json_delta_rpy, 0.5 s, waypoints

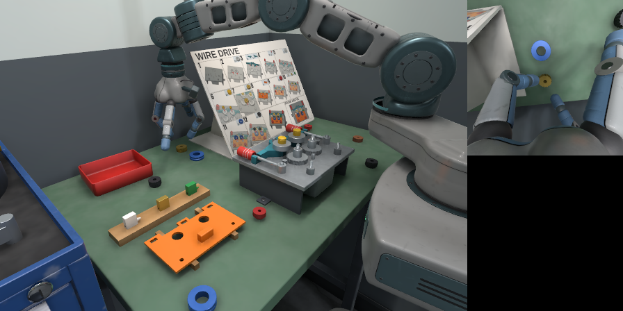R 694 -1 55, 0 0 -100, 87 48 0, 38, tips 0 -29 158, 124 0 138, 0 28 157, -124 0 138. Base. Camera 133 524 364, 52 -72 -45, -82 -58 -1

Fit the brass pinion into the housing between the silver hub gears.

{"arm": {"position": {"x": -0.6, "y": 0.0, "z": -33.6}, "thumb": {"thumb_x": 0.0, "thumb_y": -0.7, "thumb_z": 0.1}, "index": {"index_x": -0.1, "index_y": 0.0, "index_z": -0.1}, "middle": {"middle_x": 0.0, "middle_y": 0.4, "middle_z": 0.1}, "ring": {"ring_x": -0.6, "ring_y": 0.0, "ring_z": -0.5}}}
